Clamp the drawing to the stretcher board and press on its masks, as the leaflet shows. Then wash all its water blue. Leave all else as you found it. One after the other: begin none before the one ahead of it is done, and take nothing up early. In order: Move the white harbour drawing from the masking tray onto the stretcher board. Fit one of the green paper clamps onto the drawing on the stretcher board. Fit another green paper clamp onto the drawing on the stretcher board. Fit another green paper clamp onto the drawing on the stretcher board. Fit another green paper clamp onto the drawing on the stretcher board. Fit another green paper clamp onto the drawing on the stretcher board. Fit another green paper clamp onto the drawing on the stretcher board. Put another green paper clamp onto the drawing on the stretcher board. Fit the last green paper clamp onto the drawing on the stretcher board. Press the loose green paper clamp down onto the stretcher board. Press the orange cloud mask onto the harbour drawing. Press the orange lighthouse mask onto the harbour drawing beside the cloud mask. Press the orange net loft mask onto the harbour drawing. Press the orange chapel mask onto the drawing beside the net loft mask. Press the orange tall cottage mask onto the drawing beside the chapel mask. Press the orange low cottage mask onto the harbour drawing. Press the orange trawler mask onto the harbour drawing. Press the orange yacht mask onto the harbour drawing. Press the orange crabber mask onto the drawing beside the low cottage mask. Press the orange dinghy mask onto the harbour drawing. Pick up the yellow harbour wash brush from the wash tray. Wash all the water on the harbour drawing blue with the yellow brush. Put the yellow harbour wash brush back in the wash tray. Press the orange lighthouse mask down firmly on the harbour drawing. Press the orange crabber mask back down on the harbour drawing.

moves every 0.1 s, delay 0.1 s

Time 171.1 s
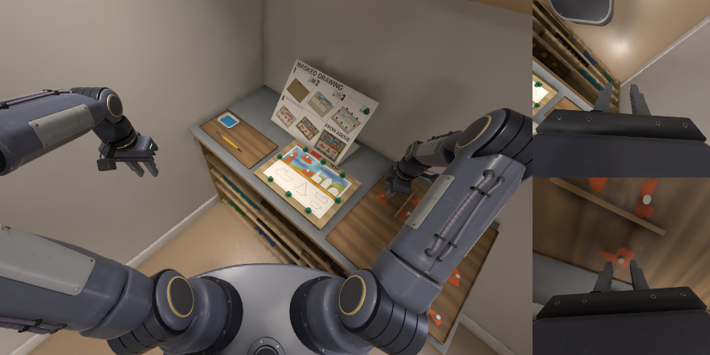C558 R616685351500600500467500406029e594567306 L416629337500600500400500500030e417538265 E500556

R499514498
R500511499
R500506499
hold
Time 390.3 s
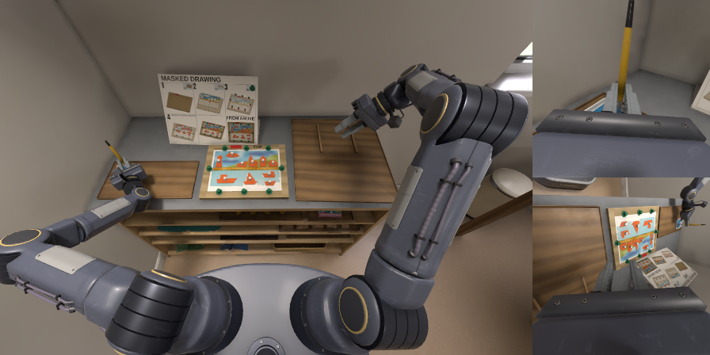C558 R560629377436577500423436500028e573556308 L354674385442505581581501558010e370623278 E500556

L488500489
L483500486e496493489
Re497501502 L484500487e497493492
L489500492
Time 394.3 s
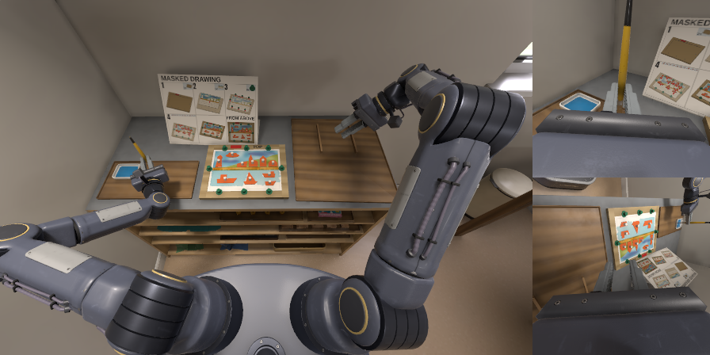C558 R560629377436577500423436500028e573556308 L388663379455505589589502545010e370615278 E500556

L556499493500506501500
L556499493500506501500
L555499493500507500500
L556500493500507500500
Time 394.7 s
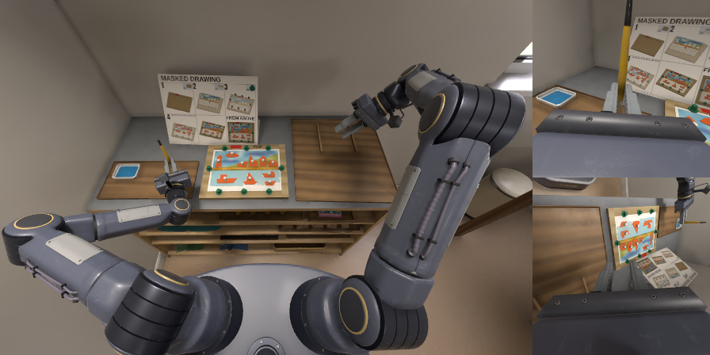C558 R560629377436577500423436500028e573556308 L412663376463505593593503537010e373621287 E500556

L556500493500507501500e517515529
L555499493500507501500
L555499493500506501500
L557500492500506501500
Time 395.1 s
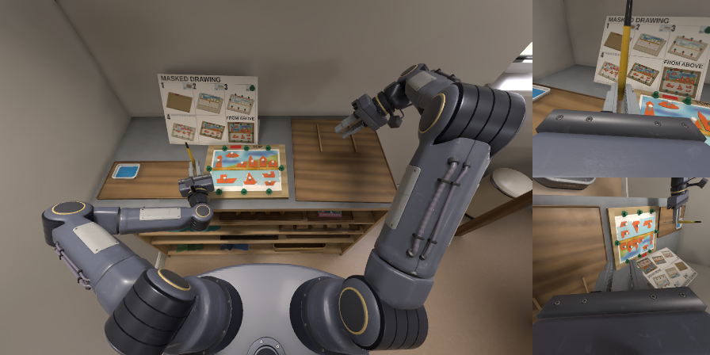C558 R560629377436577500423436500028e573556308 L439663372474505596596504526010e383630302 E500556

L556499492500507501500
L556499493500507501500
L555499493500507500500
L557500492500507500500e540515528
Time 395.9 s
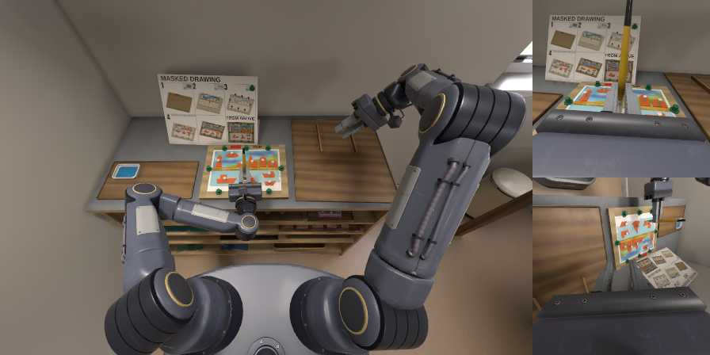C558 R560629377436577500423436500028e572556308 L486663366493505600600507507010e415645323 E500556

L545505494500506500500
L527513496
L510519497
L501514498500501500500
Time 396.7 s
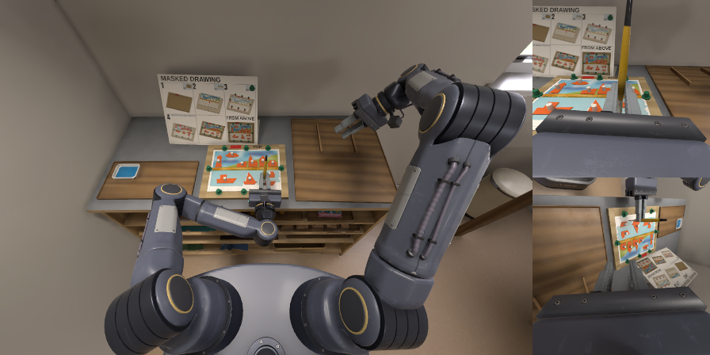C558 R560629377436576500424436500028e572556308 L499670365499505600600507501010e426650325 E500556

L500500499502500500500
L500501499
L500503498502500500500
L499504497
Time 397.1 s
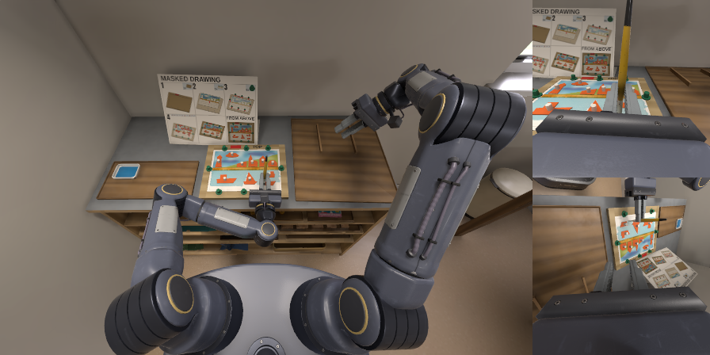C558 R560629377436576500424436500028e572556308 L499670365499503600600507501010e426651325 E500556

L496503497
L493501498
L488501499
L484502499
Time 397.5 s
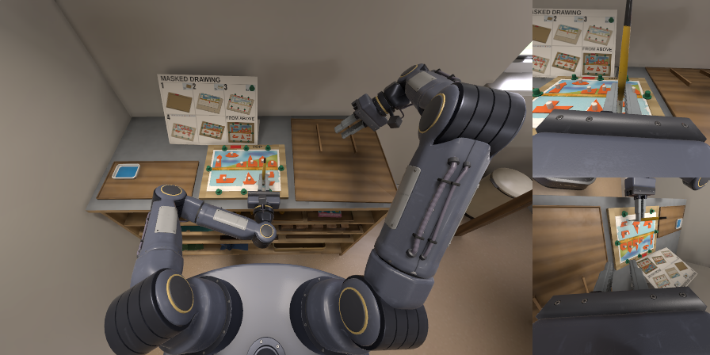C558 R560629377436576500424436500028e572556308 L497671364499502600600506501010e424651324 E500556

L481501499e484492498
L480501499
L481501500
L481501499
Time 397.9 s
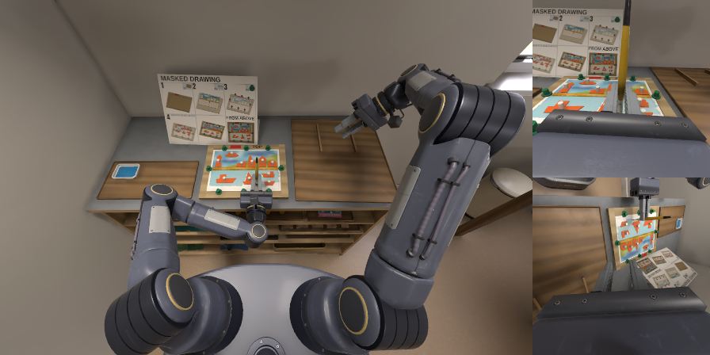C558 R560629377436576500424436500028e572556308 L490671364499502600600506500010e419648324 E500556

L481501499
L481501499
L481501499
L482501499
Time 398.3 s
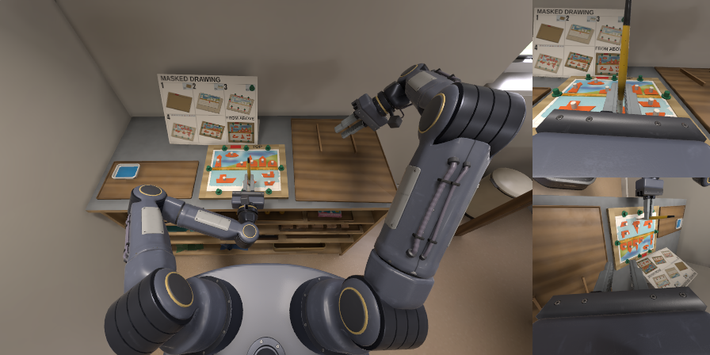C558 R560629377436576500424436500028e572556308 L483671364499502600600506501010e412646321 E500556

L482501499
L481501499
L481501499
L481501499
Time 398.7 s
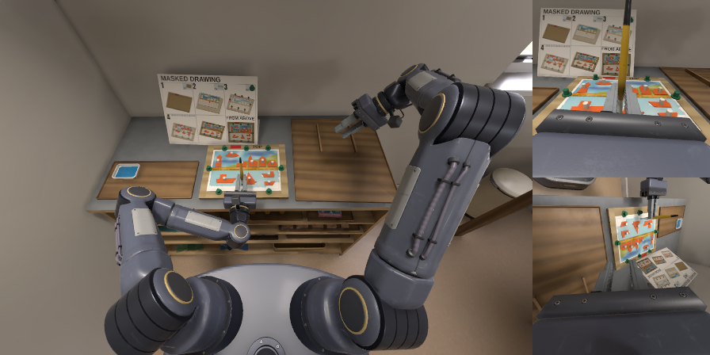C558 R560629377436576500424436500028e572556308 L475671364499502600600506501010e404642318 E500556

L482501499
L482501499
L481501499
L481501499
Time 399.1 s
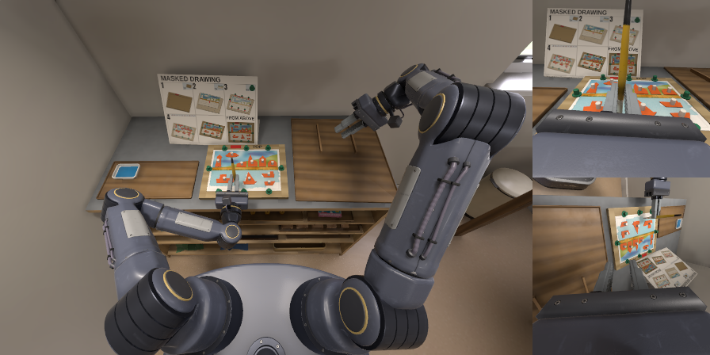C558 R560629377436576500424436500028e572556308 L468671364499502600600506501010e398639314 E500556

L482501499e488488494
L482501499
L482501500
L482501499
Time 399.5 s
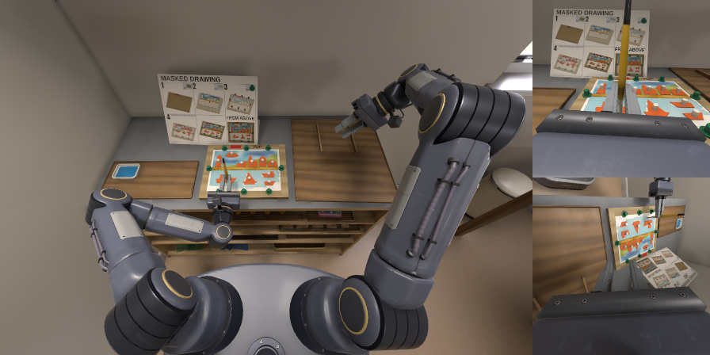C558 R560629377436576500424436500028e572556308 L461671364499502600600506501010e392635311 E500556

L482501499
L482501499499499500500
L485501499499500494500
L488500499500500489500
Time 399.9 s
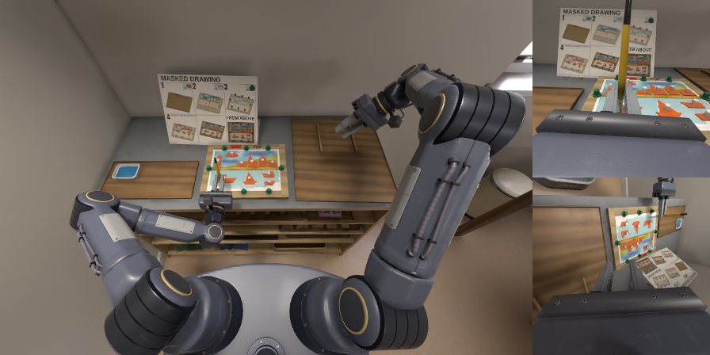C558 R560629377436576500424436500028e572556308 L455671364499503600600505501010e389632308 E500556

L492495500500500492500
L496488502
L496479501500498500500
L490476500500497500500
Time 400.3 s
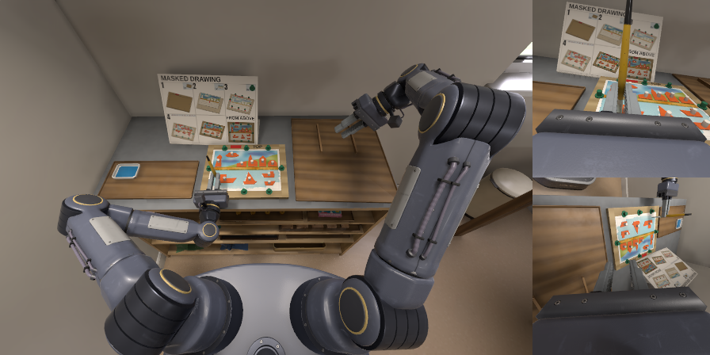C558 R560629377436577500423436500028e573556308 L452667365498503600600496502010e384628304 E500556

L472483504500493500500e489479490
L455493510500489501500
L447499513500486501500
L446500513500486501500
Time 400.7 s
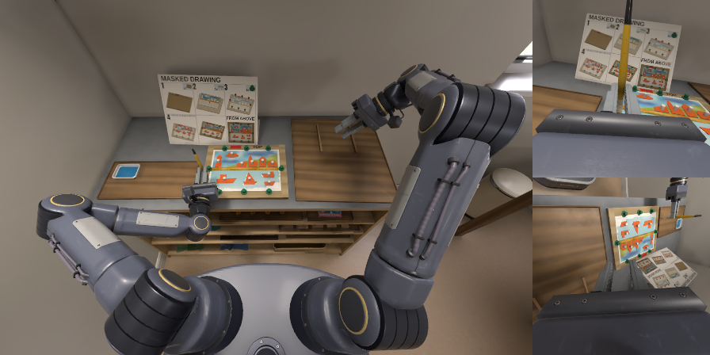C558 R560629377436577500423436500028e573556308 L439663368487503599599497513010e381622300 E500556

L445499513500486501500
L446499513500486501500
L446499513500485501500e494490491
L447499513500485501500
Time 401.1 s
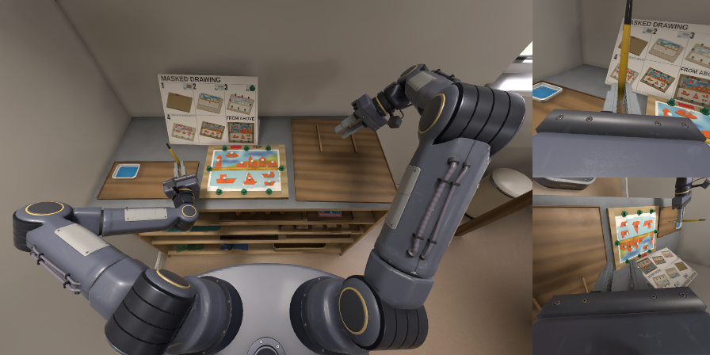C558 R560629377436577500423436500028e573556308 L413663375464503593593498536010e376617292 E500556

L447499513500486501500
L447500513500486501500
L453499511500488501500
L460499509499490501500
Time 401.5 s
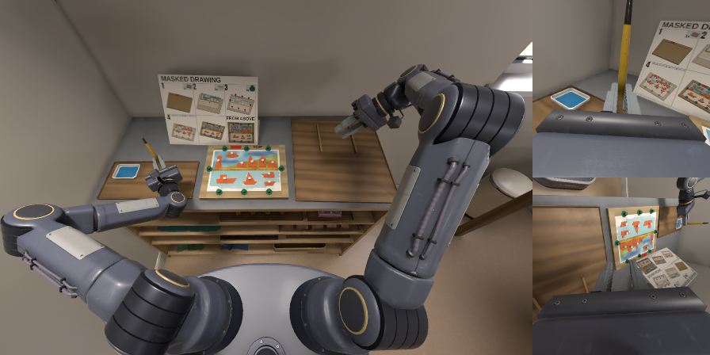C558 R560629377436577500423436500028e573556308 L391664380446502584584499554010e374616290 E500556

L476498505499494500500
L493498501500497500500
hold
hold
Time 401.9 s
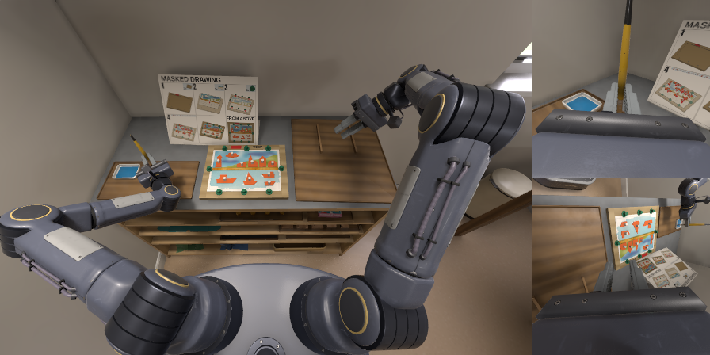C558 R560629377436577500423436500028e573556308 L384663382441503581581500559010e374615290 E500556

L488500499
L474501500
L464502500
L461502500500501500500
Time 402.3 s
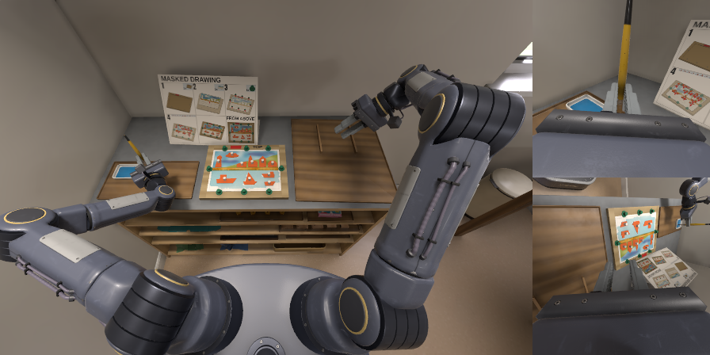C558 R560629377436577500423436500028e573556308 L377664382441503581581500559010e373614287 E500556

L457502500
L457502501
L460504501
L465507500
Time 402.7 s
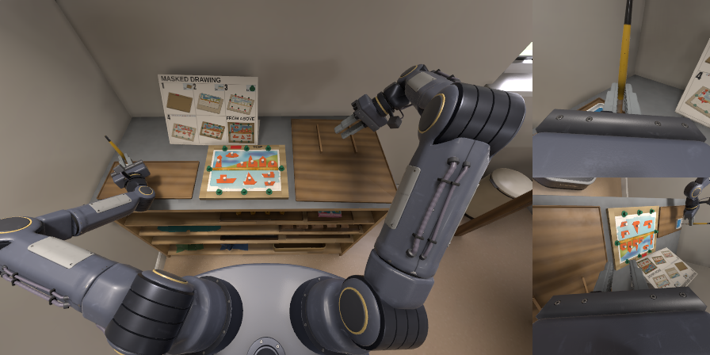C558 R560629377436577500423436500028e573556308 L357666383442503581581500558010e370613280 E500556

L477515499
L490521498
L499518498
L503512499
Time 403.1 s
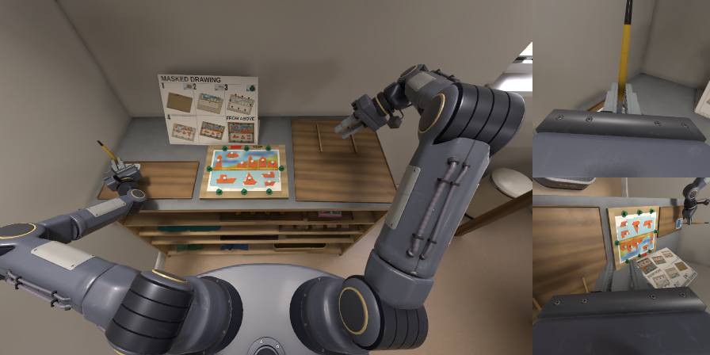C558 R560629377436577500423436500028e573556308 L351673383442503581581500558010e370618279 E500556

L509505503
L513501507e504503511
L511500506e504500511
L504500502e501499503
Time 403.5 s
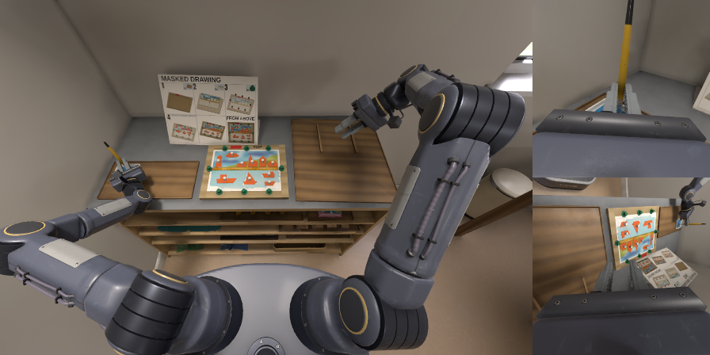C558 R560629377436577500423436500028e573556308 L354674385442502581581500558010e371619283 E500556

L495500495e498498495
L488500489
L483500486
L484500487
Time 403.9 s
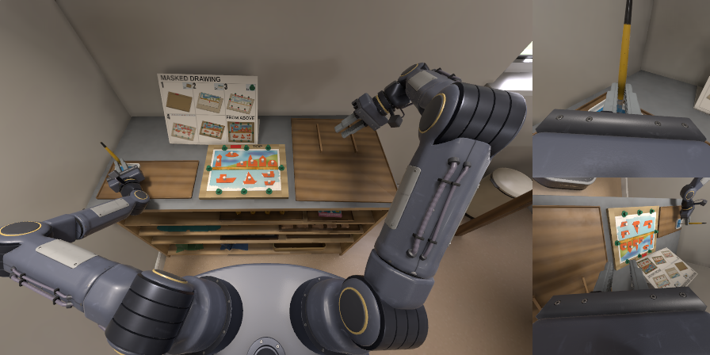C558 R560628377436577500423436500028e573556308 L351674383442503581582500558010e371618281 E500556

L489500491
L498500497
L506500503
L513500508
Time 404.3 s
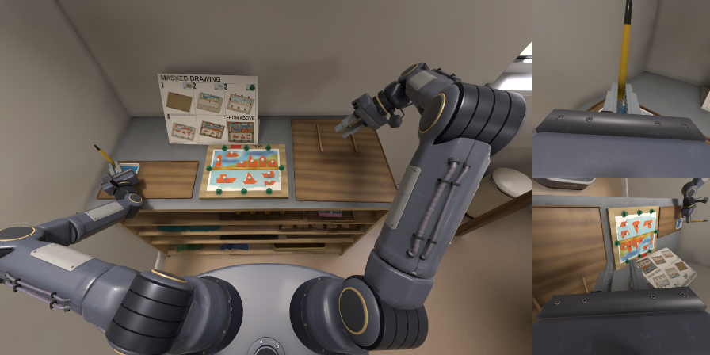C558 R560628377436577500423436500028e573556308 L348674381442502581581500558010e370618279 E500556

L518500512
L519500512
L512500507
L505500502
